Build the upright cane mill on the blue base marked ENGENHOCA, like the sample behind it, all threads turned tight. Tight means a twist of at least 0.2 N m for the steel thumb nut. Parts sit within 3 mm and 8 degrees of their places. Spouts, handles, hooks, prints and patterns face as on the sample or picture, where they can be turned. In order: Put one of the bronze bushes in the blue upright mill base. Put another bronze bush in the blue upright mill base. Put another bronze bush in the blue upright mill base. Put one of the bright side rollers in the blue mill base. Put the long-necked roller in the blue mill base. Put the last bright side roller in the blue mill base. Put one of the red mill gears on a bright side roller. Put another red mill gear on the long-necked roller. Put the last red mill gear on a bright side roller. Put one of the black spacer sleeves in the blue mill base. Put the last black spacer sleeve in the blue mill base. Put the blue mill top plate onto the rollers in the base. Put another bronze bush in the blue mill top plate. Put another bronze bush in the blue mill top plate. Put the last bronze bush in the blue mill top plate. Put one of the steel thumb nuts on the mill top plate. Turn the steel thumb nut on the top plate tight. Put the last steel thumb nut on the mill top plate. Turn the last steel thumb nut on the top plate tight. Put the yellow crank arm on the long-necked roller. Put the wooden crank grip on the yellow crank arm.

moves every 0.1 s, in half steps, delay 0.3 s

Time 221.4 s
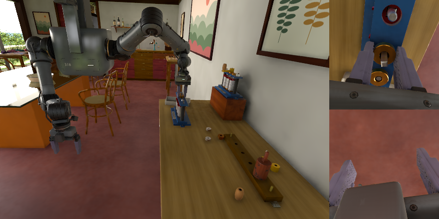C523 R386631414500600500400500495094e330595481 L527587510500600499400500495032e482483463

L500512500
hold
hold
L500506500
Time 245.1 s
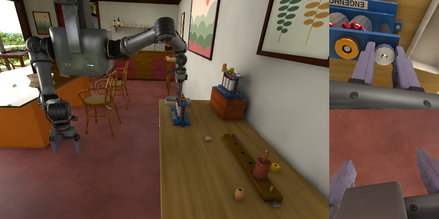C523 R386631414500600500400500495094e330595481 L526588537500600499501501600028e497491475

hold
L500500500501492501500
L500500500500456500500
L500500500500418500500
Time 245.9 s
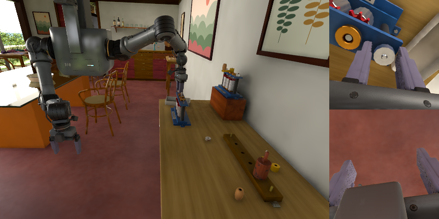C523 R386631414500600500400500495094e330595481 L526588536500600500459500591037e497489475

L501500501499398499500
L501500501500398500500
L500500500500398500500
L499500499500398500500
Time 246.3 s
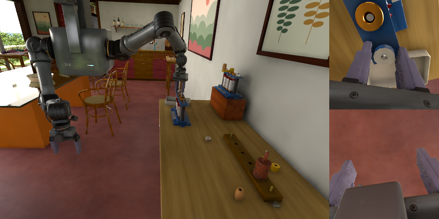C523 R386631414500600500400500495094e330595481 L526588537501600500407501536037e496485477

L500500500500398500500e493476513
L500500500501398499500
L500500500501398499500
L500500500499400499500
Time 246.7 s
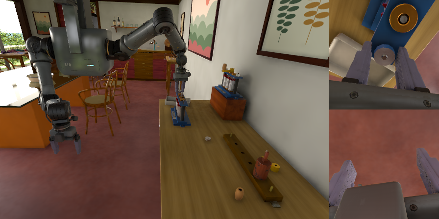C523 R386631414500600500400500495094e330595481 L526588537500600501409500459037e495481479

L500500500499398499500
L500500500500398500500e495476520
L500500500500398500500
L500500500500398500500
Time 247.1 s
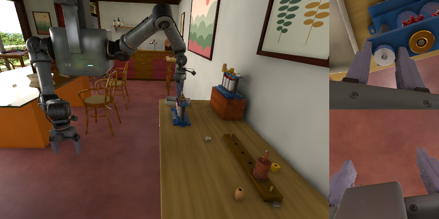C523 R386631414500600500400500495094e330595481 L526588537501600501464501407037e494476482

L500500500500398500500
L500500500500398500500
L500500500501398499500
L500500500501398499500e492476523
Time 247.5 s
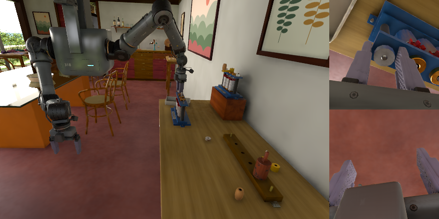C523 R386631414500600500400500495094e330595481 L526588537500600501541501409037e493471487

L499500499500398500500
L500500500500398500500
L500500500500398500500
L501500499499398499500e499496504
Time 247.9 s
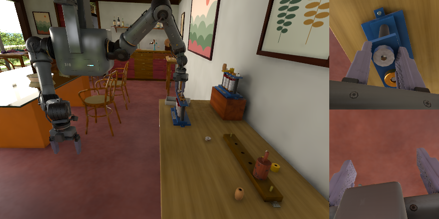C523 R386631414500600500400500495094e330595481 L526588537500600501593500464037e491467491

L500500500499398499500
L499500501500398500500
L500500500500398500500
L500500500500400500500
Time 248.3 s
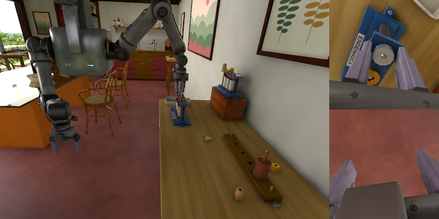C523 R386631414500600500400500495094e330595481 L526588537500600500591500541037e491464495

L500500500500414500500
L501500499500434500500
L501500499500464500500
L500498500500488500500
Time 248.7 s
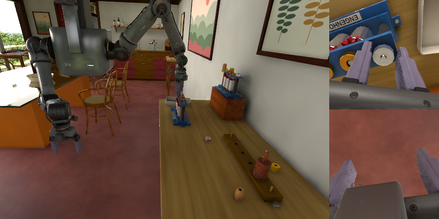C523 R386631414500600500400500495094e330595481 L525588537500600500538500593037e490461499

hold
L500500500500500500479
hold
hold
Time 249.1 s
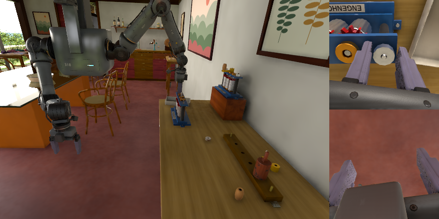C523 R386631414500600500400500495094e330595481 L526588537500600500514500599037e489460501

hold
hold
hold
hold
hold
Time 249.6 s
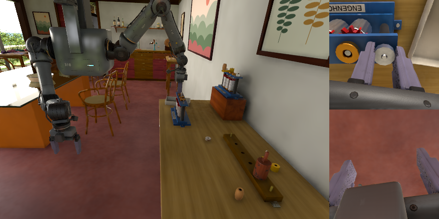C523 R386631414500600500400500495094e330595481 L526588536500600500515500599029e489460501

L500500500500544500500
L500500500500588500500
L500500500500602500500
L499500501500602500500
L500500503501602501500
L500500503501602501500
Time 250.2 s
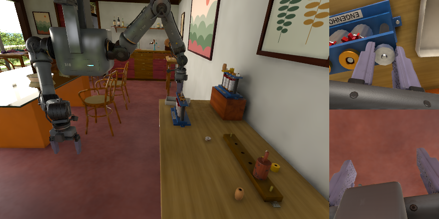C523 R386631414500600500400500495094e330595481 L526588536500600500546500589028e490462499

L500500503500602500500
L500500503501602501500
L501500501501602501500e505516480
L501500501501602501500
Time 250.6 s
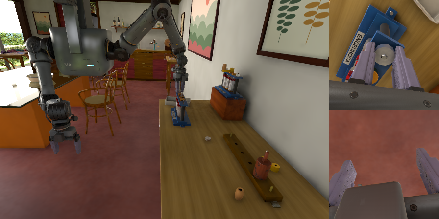C523 R385631413500600500400500495094e330595481 L525588536500600500595500530028e491466493

L501500501501602501500
L501500501501602501500
L503500503503602500500
L503500503503602500500
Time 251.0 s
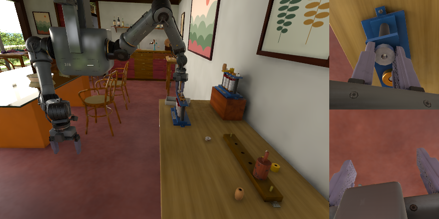C523 R385631414500600500400500495094e330595481 L525588536500600500589500454028e492470488

L503500503501602501500
L501500501503602500500e502518486
L501500501503602500500
L503500500503596500500
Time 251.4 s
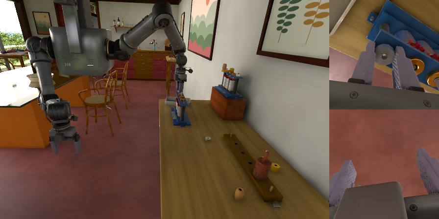C523 R385631414500600500400500495094e330595481 L525588536500600500530500405028e494475484

L503500500501572499500
L503500500501548499500
L503500500503536500500
L503500500501534499500
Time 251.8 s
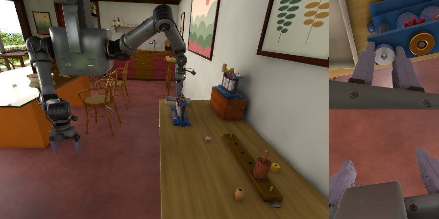C523 R386631414500600500400500495094e330595481 L525588537500600500455500411028e495479481

L503500500501534499500
L503500500501538499500
L503500500501562499500
L503500500501584499500
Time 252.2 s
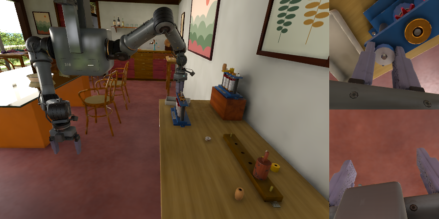C523 R385631414500600500400500495094e330595481 L525588537500600500429500430028e495481479

L503500500501570499500
L503500500501546499500
L501500499501536499500
L501500499501534499500
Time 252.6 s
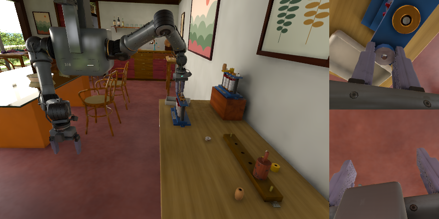C523 R386631414500600500400500495094e330595481 L525588537500600500405500469028e496484478

L501500499501534499500
L501500499501538499500
L501500499501562499500e498506496
L501500499500588500500
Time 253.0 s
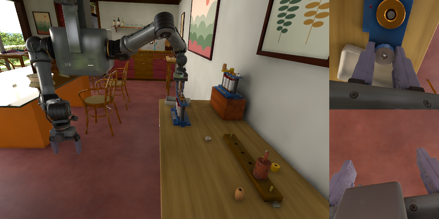C523 R386631414500600500400500495094e330595481 L525588537500600500400500501028e496486477

L501500499500600500500
L500500500500602500500
L500502500500602500500
L500502500500598500500
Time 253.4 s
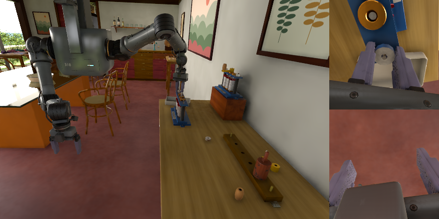C523 R386631414500600500400500495094e330595481 L526588537500600500412500547028e496488476

L500500500500584500500
L500500500500566500500
L500500500500538500500
hold
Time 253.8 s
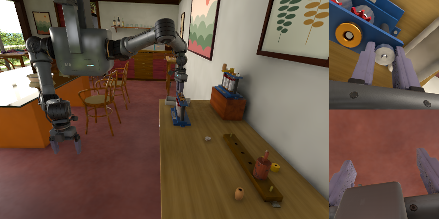C523 R386631414500600500400500495094e330595481 L526588537500600500470500595028e497493474

L500500500500502500500
hold
L500500500500500500510
L500500500500500500509
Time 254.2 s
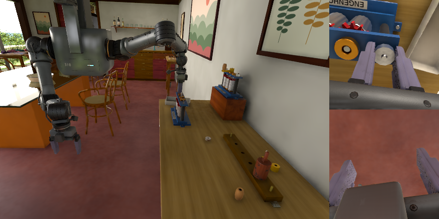C523 R386631414500600500400500495094e330595481 L526588537500600500501500600028e497495473

hold
hold
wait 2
L500500500500492500500
L500500500500456500500
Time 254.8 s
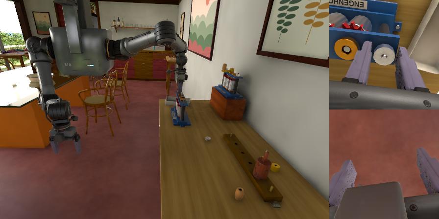C523 R386631414500600500400500495094e330595481 L526588537500600500501500600037e497495473

L500500500500418500500e496480504
L500500500500400500500
L500500500500398500500
L500500500501398499500
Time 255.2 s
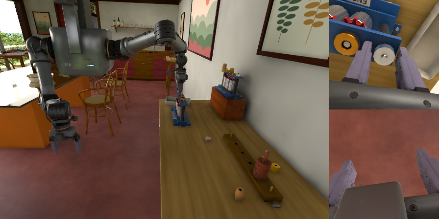C523 R386631414500600500400500495094e330595481 L526588537500600500478500597037e497494473

L500500500501398499500
L500500500499398499500
L500500500499398499500e496476513
L500500503500398500500
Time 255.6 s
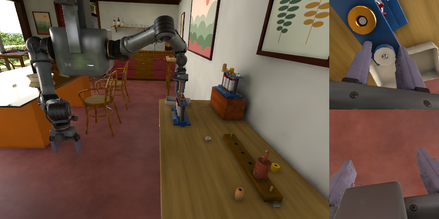C523 R386631414500600500400500495094e330595481 L526588537501600501415500553037e496489475

L500500500500398500500
L501500499500398500500
L500500500500398500500
L500500500501398499500
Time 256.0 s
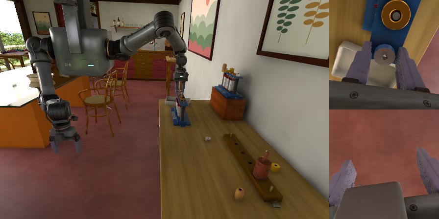C523 R386631414500600500400500495094e330595481 L526588537500600500403501478037e496485477

L500500500501398499500e495476514
L500500500500398500500
L500500500499398499500
L500500500501398499500
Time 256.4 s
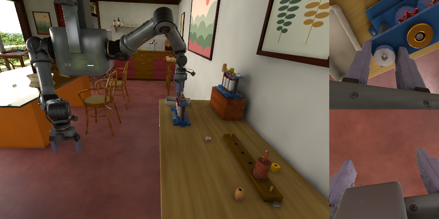C523 R386631414500600500400500495094e330595481 L526588537500600501447501415037e495481479

L500498500500400500500
L500498500500398500500
L501500501500398500500
L500500500500398500500
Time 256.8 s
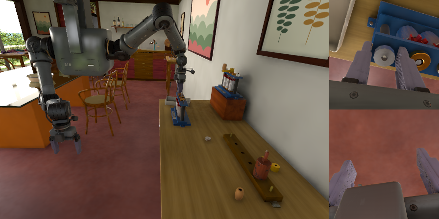C523 R386631414500600500400500495094e330595481 L526588537500600501522501403037e494476483

L500500500501398499500e492476523
L499500499501398499500
L499500499500398500500
L500500500500398500500
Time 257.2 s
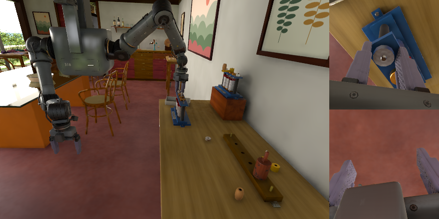C523 R386631414500600500400500495094e330595481 L526588537500600501585501447037e493472487

L500500500499398499500
L500500500499398499500
L500500500500398500500
L500500500500398500500
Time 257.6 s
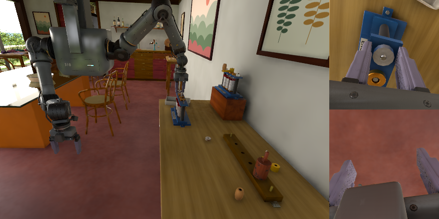C523 R386631414500600500400500495094e330595481 L526588537500600501597500523037e491467492

L500500500500402500500
L500500500500416500500e494484524
L500500500500434500500
L500500500500462500500
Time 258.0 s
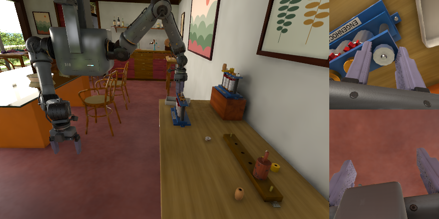C523 R386631414500600500400500495094e330595481 L526588537500600500553500585037e490463497

hold
hold
L500500500500500500479
hold
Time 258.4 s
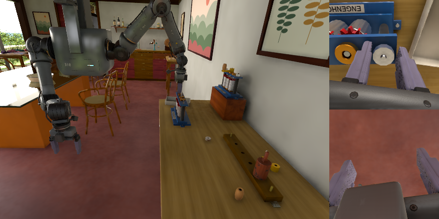C523 R386631414500600500400500495094e330595481 L526588537500600500515500599037e489460501

hold
hold
hold
hold
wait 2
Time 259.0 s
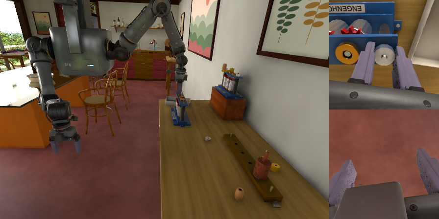C523 R386631414500600500400500495094e330595481 L526588536500600500515500599028e489460501

L500500500500544500500
L500500500500588500500
L501500501500602500500
L501500501500602500500
L501500501501602501500
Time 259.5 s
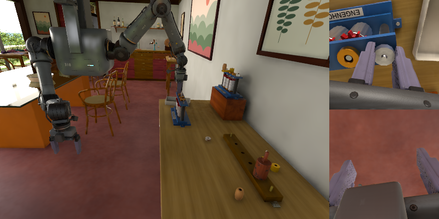C523 R386631414500600500400500495094e330595481 L526588536500600500538500593028e490461500

L501500501501602501500e504516479
L501500501501602501500
L501500501501602501500
L501500501501602501500
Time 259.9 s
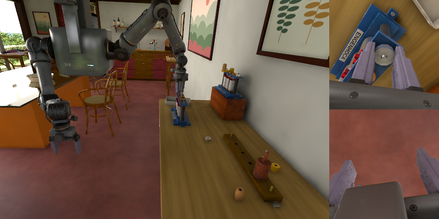C523 R385631414500600500400500495094e330595481 L525588536500600500592500539028e491465494

L501500501501602501500
L501500501501602501500
L501500501503602500500
L501500501503602500500
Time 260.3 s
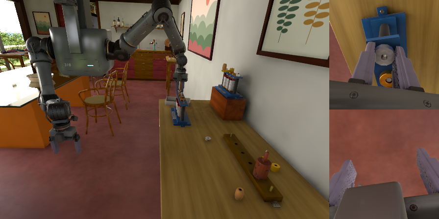C523 R385631414500600500400500495094e330595481 L525588536500600500593500462028e492469489

L501500501501602501500e504516484
L501500501503602500500
L501500501503602500500
L501500501503602500500
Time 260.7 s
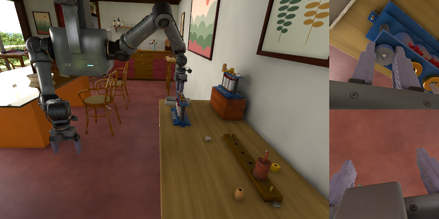C523 R386631414500600500400500495094e330595481 L525588536500600500539500408028e493474484

L501500501503602500500
L501500501503602500500
L501500501501602499500
L503500500501602499500
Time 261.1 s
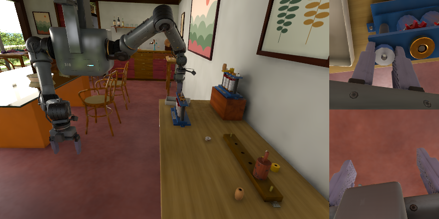C523 R386631414500600500400500495094e330595481 L525588537500600500463500407028e494478481

L503500500503602500500e501516490
L503500500501602499500
L503502500501602499500
L501502501501602499500
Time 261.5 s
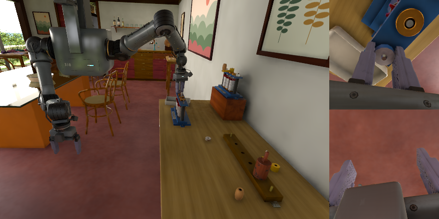C523 R385631414500600500400500495094e330595481 L525588537500600500408500461028e496483478

L501502501501602499500
L500502500501602499500
L500502500501602499500
L500502500500602500500
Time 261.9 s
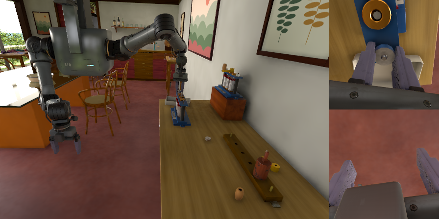C523 R386631414500600500400500495094e330595481 L525588537500600500407500538028e496487476

L500502500500600500500
L500502500500584500500
L500502500500566500500e499494501
L500502500500538500500
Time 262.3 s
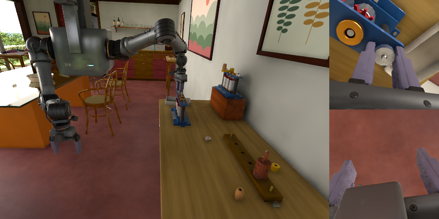C523 R386631414500600500400500495094e330595481 L526588537500600500461500592028e497492474

hold
hold
L500502500500500500510
hold
